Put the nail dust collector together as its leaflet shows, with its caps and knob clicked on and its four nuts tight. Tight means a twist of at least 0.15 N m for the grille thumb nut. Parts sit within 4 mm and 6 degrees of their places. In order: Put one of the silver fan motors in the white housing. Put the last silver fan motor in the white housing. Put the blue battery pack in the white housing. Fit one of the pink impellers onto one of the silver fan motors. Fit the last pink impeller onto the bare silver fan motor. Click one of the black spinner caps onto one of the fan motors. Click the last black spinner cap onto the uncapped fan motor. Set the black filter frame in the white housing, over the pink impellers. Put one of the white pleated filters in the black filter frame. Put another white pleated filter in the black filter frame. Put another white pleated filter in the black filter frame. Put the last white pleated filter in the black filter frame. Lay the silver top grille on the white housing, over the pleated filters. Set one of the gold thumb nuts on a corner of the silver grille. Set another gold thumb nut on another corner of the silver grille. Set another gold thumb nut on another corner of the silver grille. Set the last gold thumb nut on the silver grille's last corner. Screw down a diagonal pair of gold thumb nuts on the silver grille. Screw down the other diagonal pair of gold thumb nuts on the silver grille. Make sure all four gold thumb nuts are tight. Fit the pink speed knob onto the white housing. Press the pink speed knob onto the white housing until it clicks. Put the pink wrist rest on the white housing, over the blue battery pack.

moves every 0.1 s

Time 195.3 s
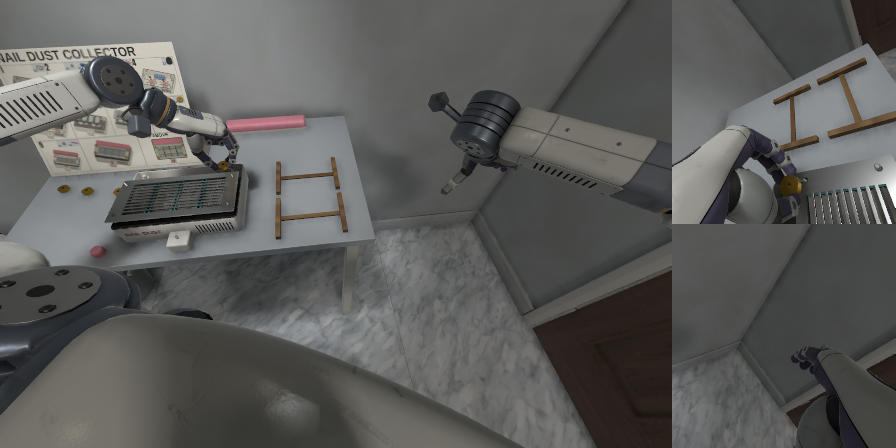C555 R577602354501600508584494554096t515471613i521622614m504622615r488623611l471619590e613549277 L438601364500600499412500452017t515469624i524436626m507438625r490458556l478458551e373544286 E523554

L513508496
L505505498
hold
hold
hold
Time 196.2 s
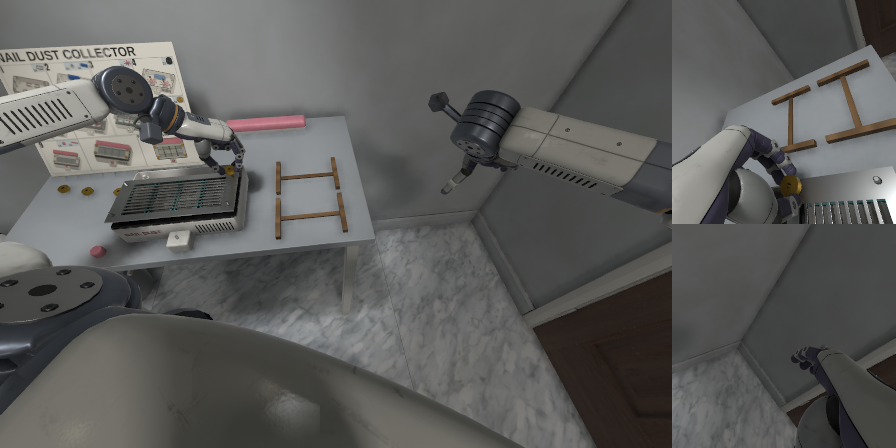C555 R577602354501600508584494554096t515471613i521622614m504622615r488623611l471619590e614549277 L440604364502600498413500450017t515469624i524436626m507438625r490458556l478458551e374545287 E523554

L500504500
L500503500
L500502500
L500501500
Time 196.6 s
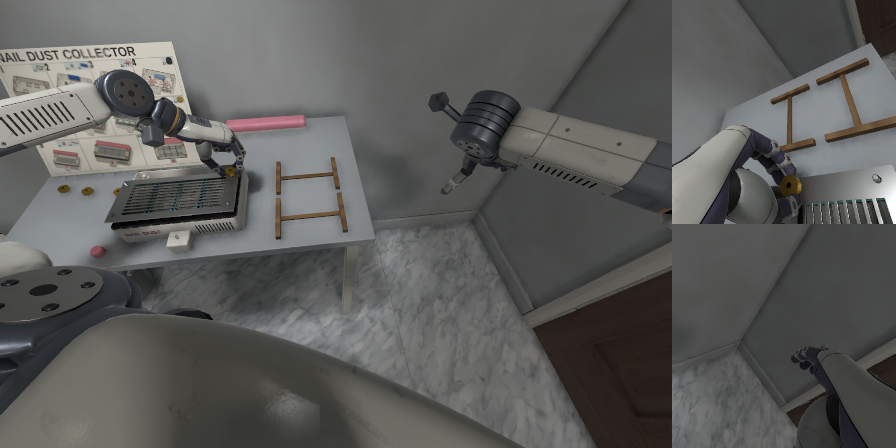C555 R577602354501600508584494554096t515471613i521622614m504622615r488623611l471619590e614549277 L440605364502600498413500450017t515469624i524436626m507438625r490458556l478458551e374545287 E523554

Lt501488496i498509497r500499500
hold
Lt501490498i499508498
L500501500t501492498i499506498m499503498
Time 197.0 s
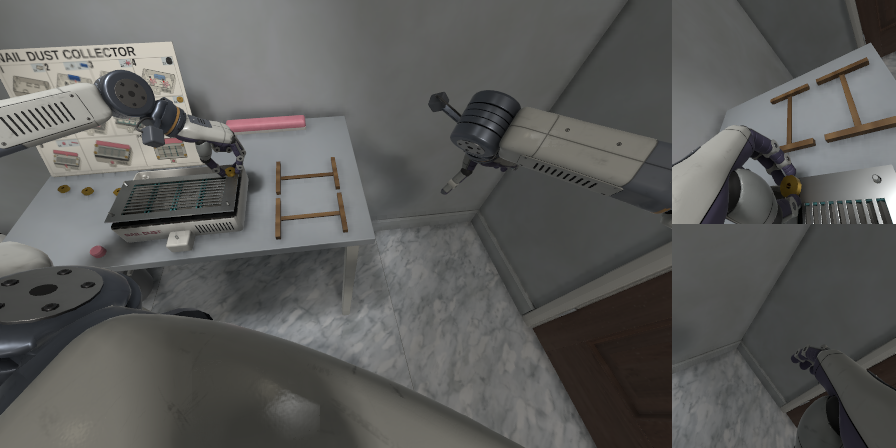C555 R577602354501600508584494554096t515471613i521622614m504622615r488623611l471619590e614549277 L440605364502600498413500450017t515469624i523437625m507439625r490457556l478458551e374545287 E523554

L500504500
L500504500t501491498m500503499
L500503500
hold
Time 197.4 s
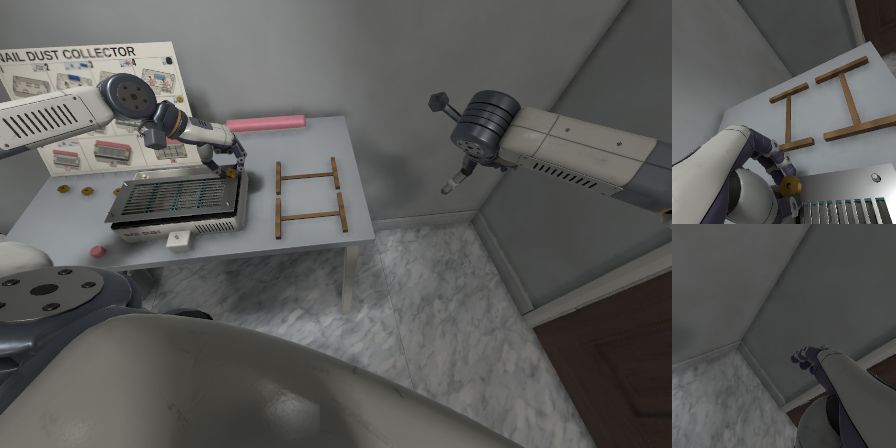C555 R577602354501600508584494554096t515471613i521622614m504622615r488623611l471619590e614549277 L440606364501600498413500450018t515470625i524436626m506438625r490457556l478458551e374545287 E523554

hold
Lt501493498i500505499m500502499
Lt500498500i500502500m500501500
Lt500501500i500499500m500499500
Lt500503500i499497500m500497500
Lt500505500i499495500m500495500
Lt500509500i500491500m500489500r500500503l500502504
Lt500507500i500494500m500492501r500501504l500501503
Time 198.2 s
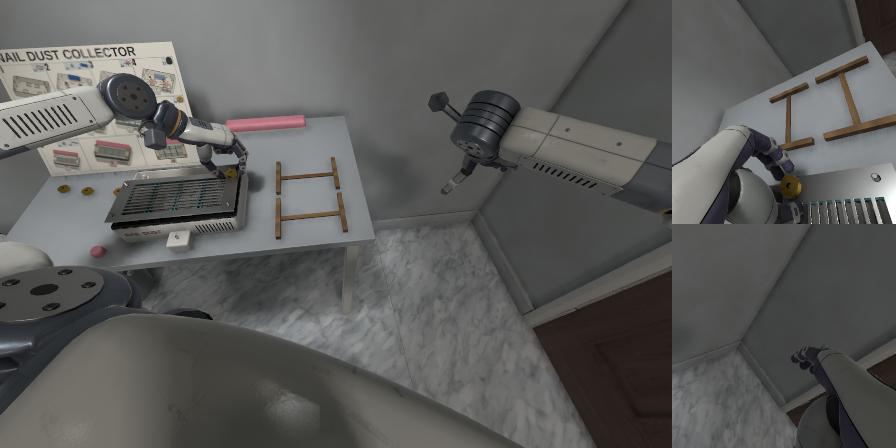C555 R577602354501600508584494554096t515471613i521622614m504622615r488623611l471619590e614549277 L440606364501600498413500450029t515475625i523431626m506432625r490457557l478459552e374545287 E523554

Lr500502507l501502506
Li500499500m500499500l500500503
Lr500500503l500500503
Lr500500502l500500502
L500499500r500500502
